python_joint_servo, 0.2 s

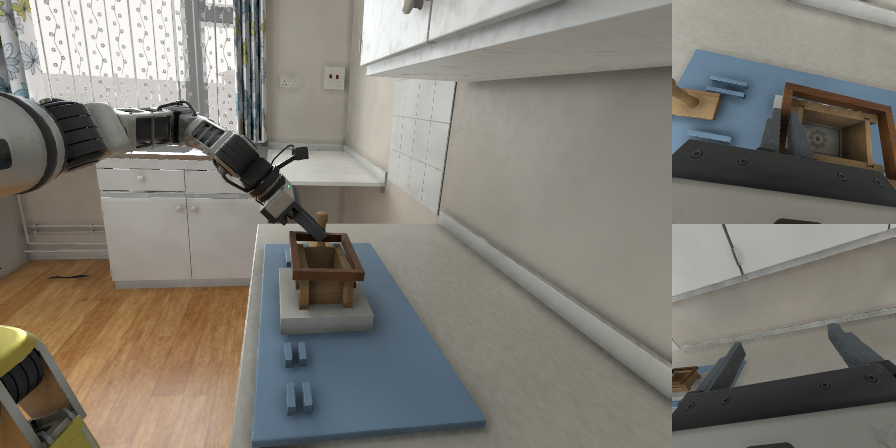R joints 1 52 64 121 -84 76 -9, 364 -437 376, 94 33 -7, 33 -94 -3, 110. L joints 113 86 -120 136 -139 68 73, 433 353 124, 69 19 -70, 22 -97 -5, 11. Torso joints 428. Base. Camera 505 -344 370, -5 95 -31, 100 7 5
right.servo_j([0.015, 0.902, 1.121, 2.118, -1.473, 1.320, -0.166])
right.gripper.move(0.110)
left.servo_j([1.969, 1.505, -2.093, 2.373, -2.419, 1.187, 1.270])
left.gripper.move(0.011)
torso.move(0.428)
base.move(0.000, 0.000, 0.000)

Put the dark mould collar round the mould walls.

left.servo_j([1.966, 1.526, -2.093, 2.380, -2.426, 1.178, 1.261])
left.gripper.move(0.000)
